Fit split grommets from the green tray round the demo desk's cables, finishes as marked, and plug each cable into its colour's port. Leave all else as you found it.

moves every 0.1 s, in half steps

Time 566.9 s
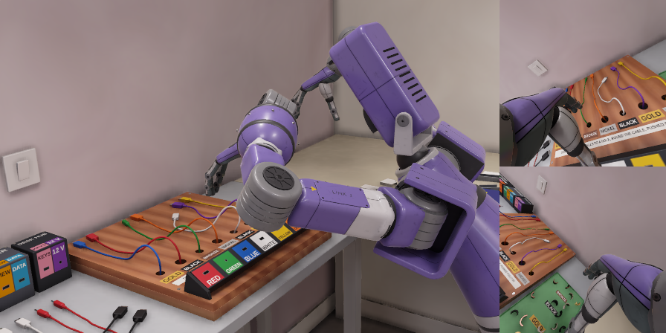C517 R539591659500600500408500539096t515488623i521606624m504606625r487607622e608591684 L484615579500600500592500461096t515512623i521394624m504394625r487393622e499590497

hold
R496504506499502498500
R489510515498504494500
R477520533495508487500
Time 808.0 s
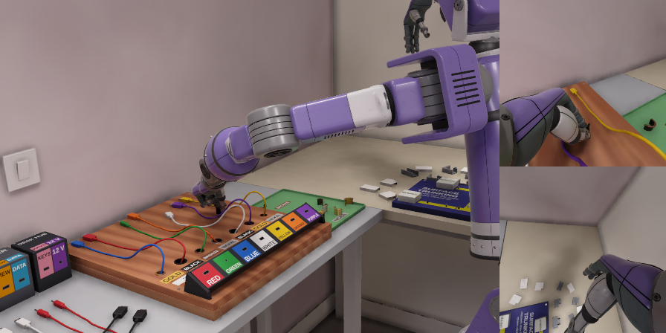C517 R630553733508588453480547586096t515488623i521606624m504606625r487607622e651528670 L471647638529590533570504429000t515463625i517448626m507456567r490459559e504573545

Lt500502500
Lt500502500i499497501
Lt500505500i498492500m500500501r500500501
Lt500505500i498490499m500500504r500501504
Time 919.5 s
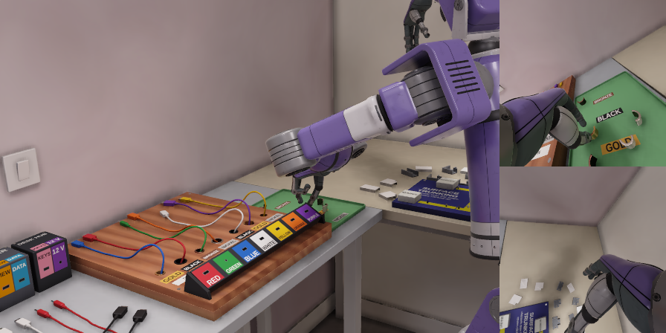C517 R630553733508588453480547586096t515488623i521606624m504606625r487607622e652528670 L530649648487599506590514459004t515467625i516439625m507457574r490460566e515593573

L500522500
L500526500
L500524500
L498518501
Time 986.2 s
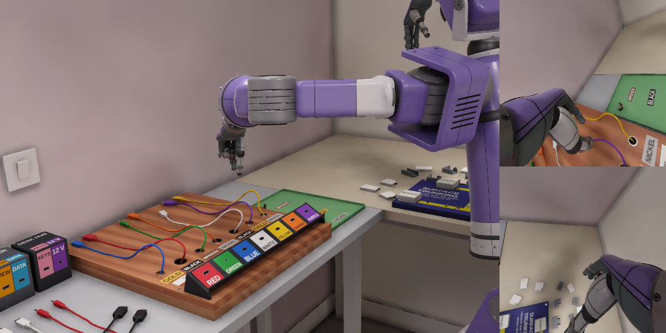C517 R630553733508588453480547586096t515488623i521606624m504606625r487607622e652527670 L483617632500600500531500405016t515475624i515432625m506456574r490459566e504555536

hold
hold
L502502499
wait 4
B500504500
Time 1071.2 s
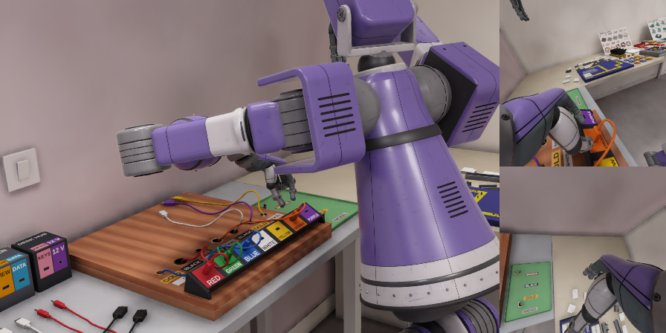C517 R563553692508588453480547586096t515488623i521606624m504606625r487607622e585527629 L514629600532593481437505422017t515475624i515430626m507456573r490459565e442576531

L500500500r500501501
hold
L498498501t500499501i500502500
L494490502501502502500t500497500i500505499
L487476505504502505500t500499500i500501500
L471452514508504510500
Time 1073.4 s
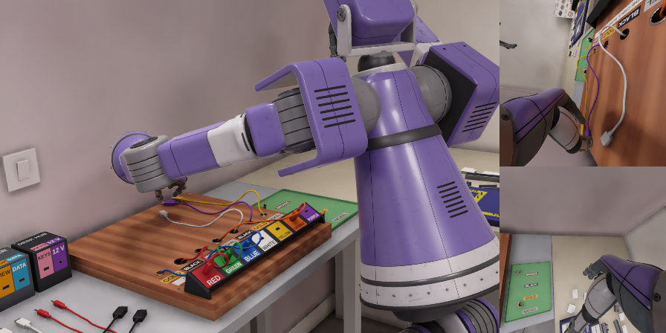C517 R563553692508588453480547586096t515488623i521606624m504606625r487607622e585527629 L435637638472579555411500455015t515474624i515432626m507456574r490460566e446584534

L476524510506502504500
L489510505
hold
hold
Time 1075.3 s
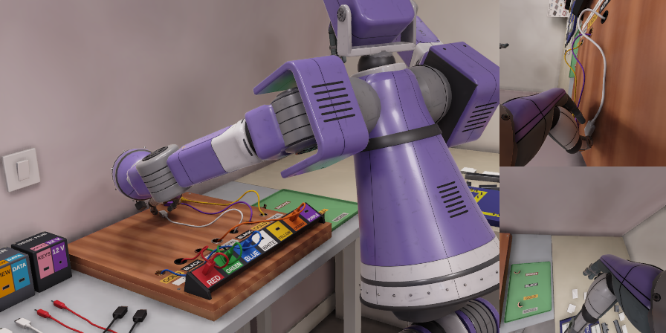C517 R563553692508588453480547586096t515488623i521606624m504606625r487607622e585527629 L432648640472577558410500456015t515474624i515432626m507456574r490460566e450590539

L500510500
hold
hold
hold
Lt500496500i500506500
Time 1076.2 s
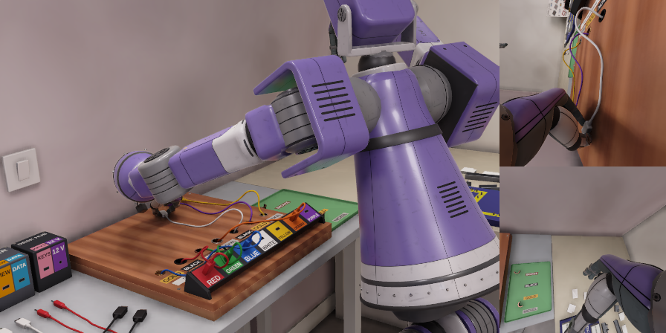C517 R563553692508588453480547586096t515488623i521606624m504606625r487607622e585527629 L432648640472577558410500456007t515469624i515438627m507456574r490460566e451591539

Lt500496500i501509499
Lt501494498i502509497
Lt502483494i504519493m500500498r500500498
Lt503473489i505528487m500500497r500500497
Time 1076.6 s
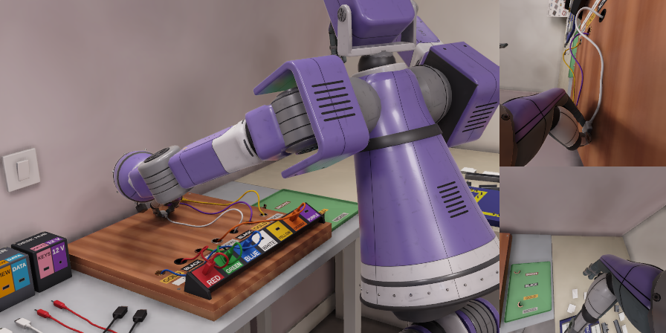C517 R563553692508588453480547586096t515488623i521606624m504606625r487607622e585527629 L432648640472577558410500456004t515467624i517440626m507456573r490460565e451591539

Lt503471488i505530486m500500497r500500497
Li505531485m500500497r500500497
Lt504472488m500500497r500500497
Lm500500497r500500497
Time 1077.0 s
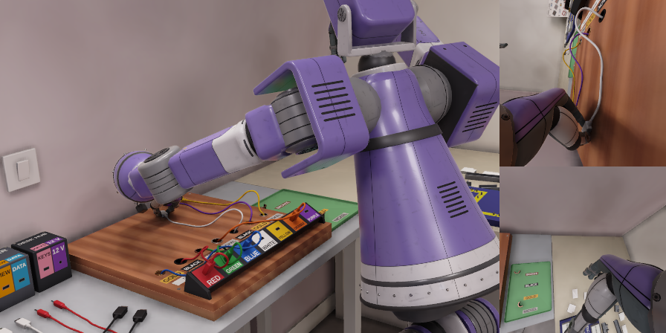C517 R563553692508588453480547586096t515488623i521606624m504606625r487607622e585527629 L432648640472577558410500456004t514467624i515440626m507456569r490460561e451591539

Lm500500497r500499497
L497498499
L501490497m500500497r500499498
L505474496t504475490i505528487m500500497r500499498
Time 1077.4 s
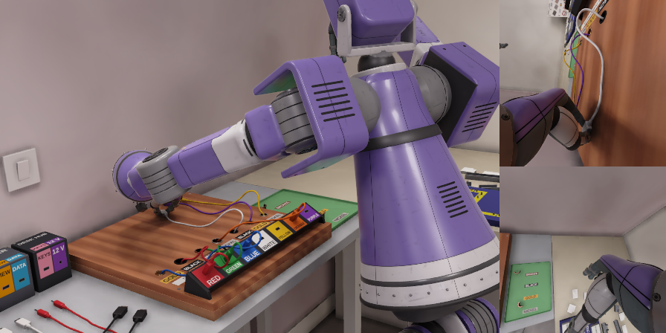C517 R563553692508588453480547586096t515488623i521606624m504606625r487607622e585527629 L432647639472577558410500456004t514467624i516440626m507456565r490459558e450591538

L508458494t503483494i503520492m500500497e477474475
L510458492t502488496i502515494m500499498r500499498e477472477
L508468492i503516495r500499499
L505482496t502486496i502515495
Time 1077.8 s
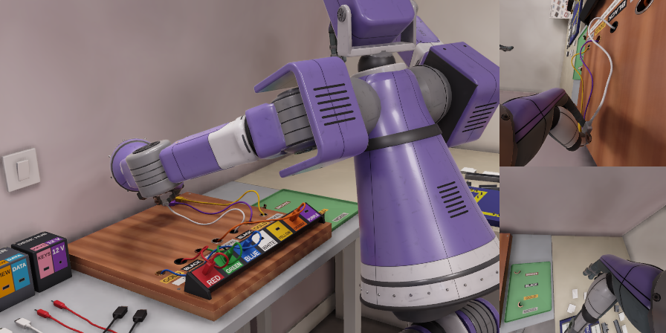C517 R563553691508588453480547586096t515488623i521606624m504606625r487607622e585527629 L434639638472577558410500456005t515468624i516440626m507455563r490457556e446586534

L502494499
hold
hold
hold
L510490492497498499500
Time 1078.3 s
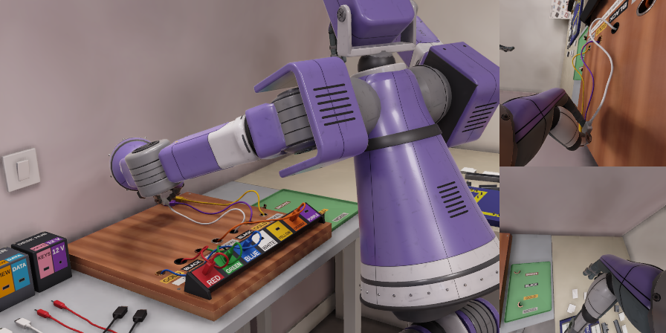C517 R563553692508588453480547586096t515488623i521606624m504606625r487607622e585527629 L434639638472577558410500456006t515468624i515440626m507455563r490457556e446585533

L523476482492496497500
L541452468485494491500
L558438452479490485500t502484495i503516494
L573430440473486481500t503481494i504519493
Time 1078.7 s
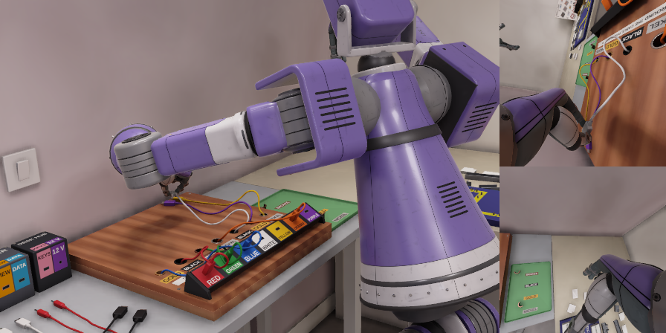C517 R563553692508588453480547586096t515488623i521606624m504606625r487607622e585527629 L442630631474584548413501452006t515468624i516441626m507455563r490457556e441578526

L584432431469484478500t503478492i504522491e479440459
L592444425466482475500t503476491i503525489e486448465
L597458421462482470500t504473489i504527487e490460470
L595472420463480468500t504471488i504530486
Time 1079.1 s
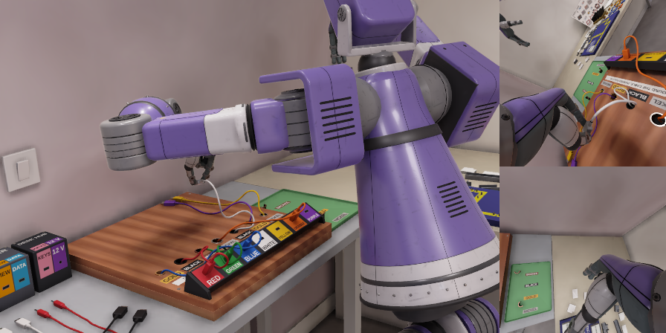C517 R563553691508588453480547586096t515488623i521606624m504606625r487607622e585527629 L462618614485596523420502440005t515467624i517441626m507455563r490457556e437567518

L596480419464478465500t505471488
L598482416465478462500i506529486
L598486416466478460500e497492467
L596488417466480460500
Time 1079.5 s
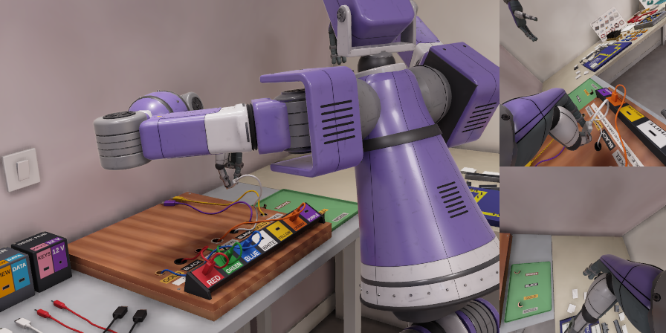C517 R563553692508588453480547586096t515488623i521606624m504606625r487607622e585527629 L484614595509600498432505427005t515468624i516441626m507455563r490457556e436565510

L594494418469480461500
L583516429479484470500
L570542439487490479500
L550562453494496490500
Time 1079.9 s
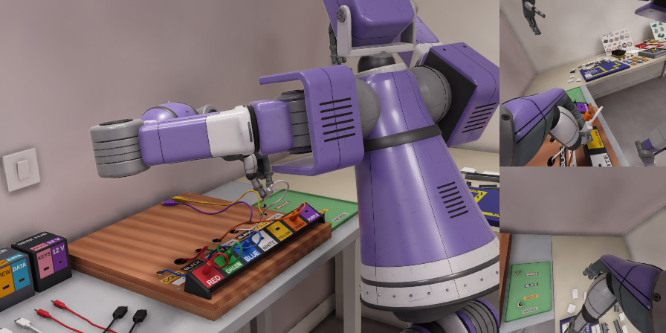C517 R563553691508588453480547586096t515488623i521606624m504606625r487607622e585527629 L502617578531594484442505418005t516468624i516441626m507455563r490457556e437567503

L528570469t504474489i505526488e504520490
L500568485499500498500t503482494i503518493
L476556495t502485495i502515494
L468538490t501486496i502514495
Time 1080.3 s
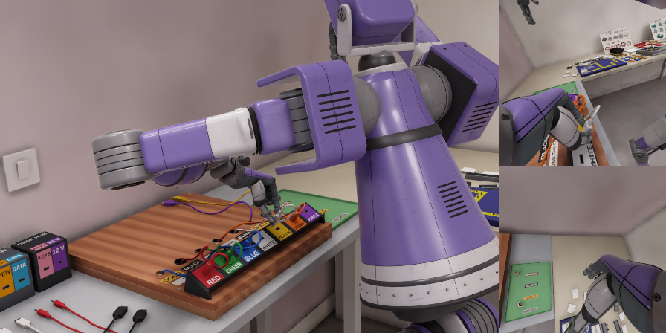C517 R563553692508588453480547586096t515488623i521606624m504606625r487607622e585527629 L504631574533593483443506418005t516468624i515440626m507455563r490457556e437572501

L469520483
L481510484
L489506489
L494502496
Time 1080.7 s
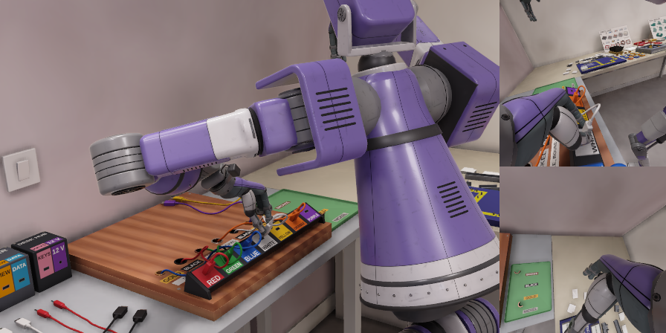C517 R563553691508588453480547586096t515488623i521606624m504606625r487607622e585527629 L499634571533593483443506418005t516468624i515440626m507455563r490457556e438572496

hold
hold
hold
L501502502500502504500
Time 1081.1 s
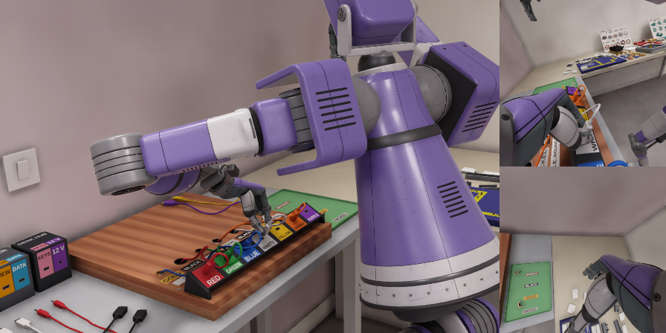C517 R563553692508588453480547586096t515488623i521606624m504606625r487607622e585527629 L499634571533593483443505418005t516468624i515440626m507455563r490457556e438572496

L500504504498508510500
L500508504498510510500
L498510505500506506500
L494510502503506501500
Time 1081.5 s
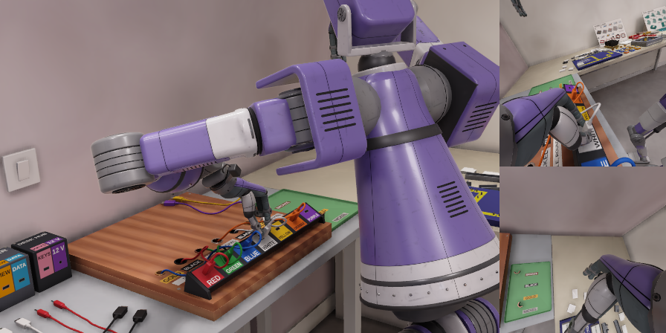C517 R563553692508588453480547586096t515488623i521606624m504606625r487607622e585527629 L498636572527594481438502422005t516468624i515440626m507455563r490457556e438572499

L494510500503508497500
L492510501505508496500t500485495i503516494
L493512503506506498500t500482494i503519493
L493516503504504498500t500479492i504522491
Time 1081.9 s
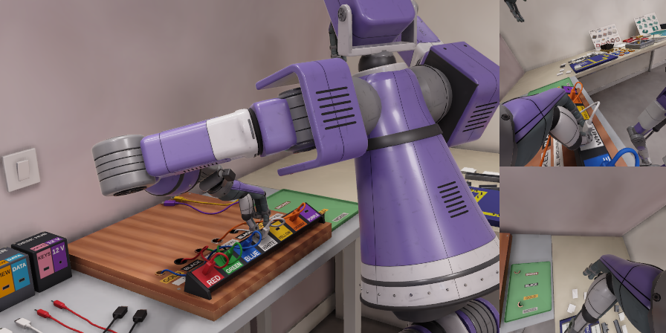C517 R563553691508588453480547586096t515488623i521606624m504606625r487607622e585527629 L497637572528594483434506425005t518468624i516441626m507455563r490457556e438573499

L491518504503502497500t500476491i505524490
L500498500500500500500t500474489i505527488
L503494497501500502500t499473489i505529487
hold
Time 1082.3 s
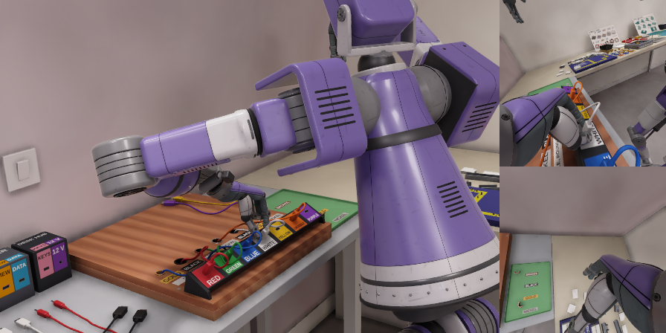C517 R563553692508588453480547586096t515488623i521606624m504606625r487607622e585527629 L497638572528594483434507426005t516467624i517440626m507455563r490457556e438574499

hold
Lt501473488i504529486
hold
L499498498501502497500t502471487i505530485
L500500500
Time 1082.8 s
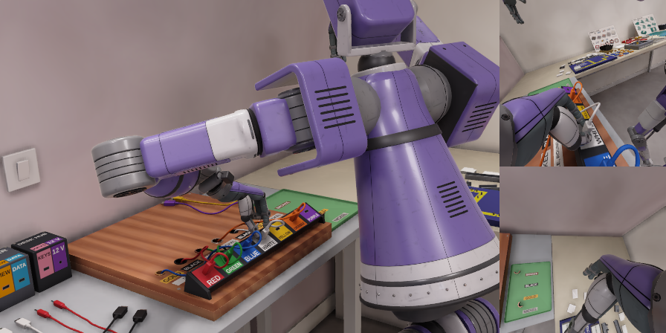C517 R563553692508588453480547586096t515488623i521606624m504606625r487607622e585527629 L497638572529594484433508426004t516467624i516440626m507455563r490457556e438574498

L498504501
Lt501476490i505526488
Lt500484495i504519493
Lt500481494i504521492
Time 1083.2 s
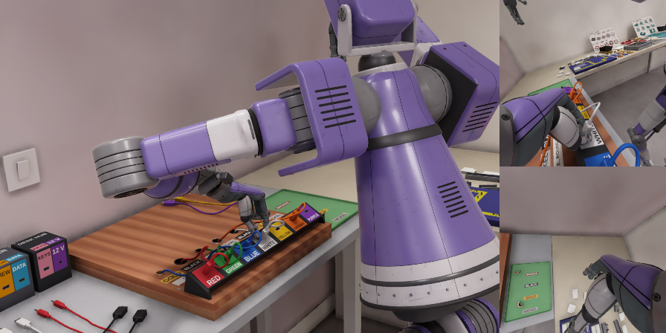C517 R563553692508588453480547586096t515488623i521606624m504606625r487607622e585527629 L497638572529594484433508426005t517467624i517440626m507455563r490457556e438574498

Lt500478492i503524490
Lt500483494i501518493
L502502499498496501500t499495499i499505499
L502502499497492503500t499501500i499499500
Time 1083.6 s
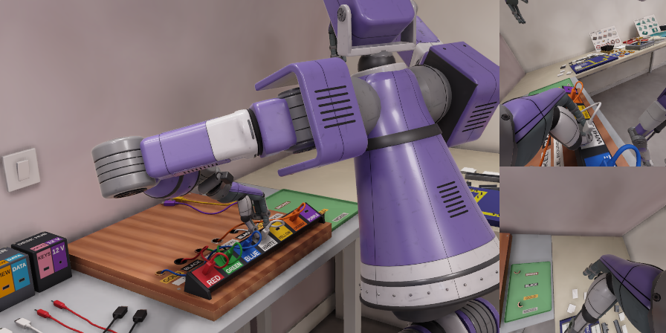C517 R563553691508588453480547586096t515488623i521606624m504606625r487607622e585527629 L497638572529594484436507424007t517469624i518439627m507455563r490457556e438574498

L500502500497496503500t499501500i499499500
Lt499502500i499498500
Lt500502500i500498500
L500498500t499506500i499493499m500501502r500501502
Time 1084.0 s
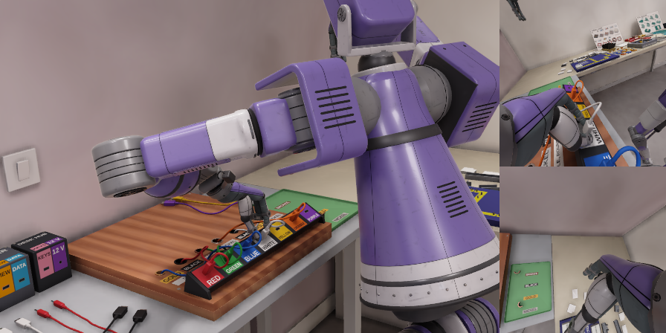C517 R563553692508588453480547586096t515488623i521606624m504606625r487607622e585527629 L497638572528594483436506424010t517471624i517437627m507455563r490457556e438574499

L498492501m500501506r500501505
L495482504t499503500i499496499m500502507r500501505
L490468506t499500500i499499500m499501507r500501506
L488458507m499500505r500501505
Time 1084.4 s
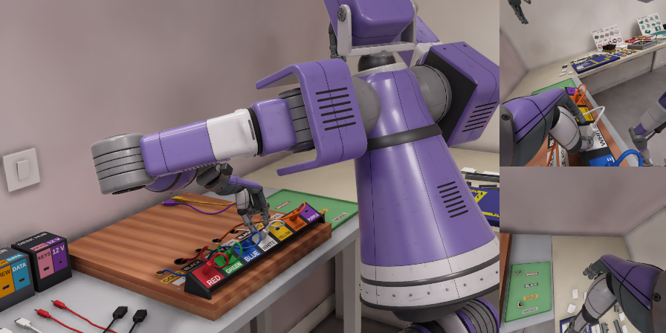C517 R563553692508588453480547586096t515488623i521606624m504606625r487607622e585527629 L495633573528594483436506424016t516475624i516431626m506457571r490459563e438572498

L490466506i499501500m500500502r500501504
L493476505m500500502
L496490502
Lr500500501
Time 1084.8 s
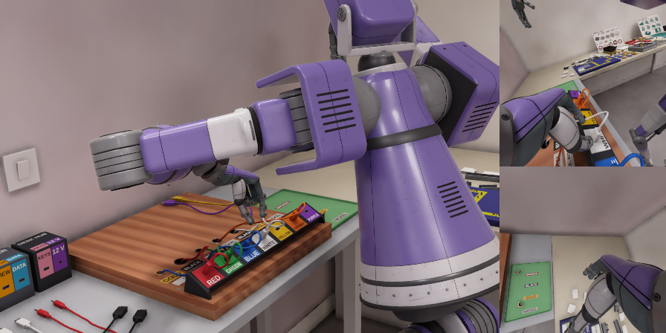C517 R563553692508588453480547586096t515488623i521606624m504606625r487607622e585527629 L494629574528594483436506424015t515474624i515432626m506457574r490460565e438571498

hold
hold
L496490506501498502500t500501500i500499500
L491476515503496503500
L480454530506494508500
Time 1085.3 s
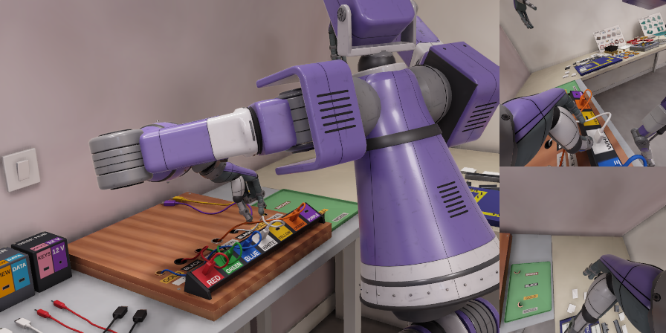C517 R563553692508588453480547586096t515488623i521606624m504606625r487607622e585527629 L493626575528595484437506423016t515475624i515431626m506457574r490460566e437570498

L470440543510492513500
L456446566513486521500e494472528
L440464585519480529500e496476536
L433484599521478535500e497486551
